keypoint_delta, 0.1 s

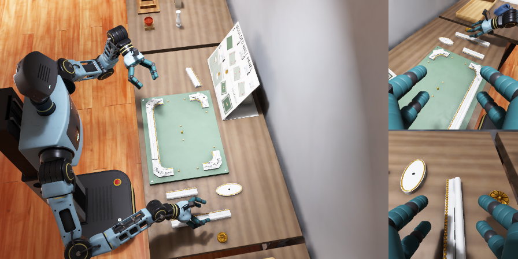R 45 1406 462, 80 57 16, 20 0 -98, 59, tips 19 -38 131, 19 38 131, -19 38 131, -19 -37 131. L -191 1137 945, 54 53 -65, -77 0 -64, 63, tips 19 40 131, 19 -39 131, -19 -39 131, -19 39 131. Base. Camera 1486, 1 85 53, 100 -1 0

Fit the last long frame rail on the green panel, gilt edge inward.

R501521500498501499498501499t500500500i500500500m500500500r500500500 L500500500504500503497500497t500500500i500500500m500500500r500501500 B500500500
